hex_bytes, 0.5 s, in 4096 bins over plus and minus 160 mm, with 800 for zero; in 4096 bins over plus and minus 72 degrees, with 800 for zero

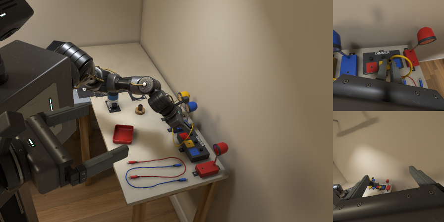R -68 344 352, 76 7 65, 65 -1 -76, 110. L 207 891 968, 70 71 3, 5 0 -100, 11. Base. Camera 1022, 8 63 77, 99 -12 0

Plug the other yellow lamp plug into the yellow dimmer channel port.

8008008008008008000007327DB942800800800FEE800800800
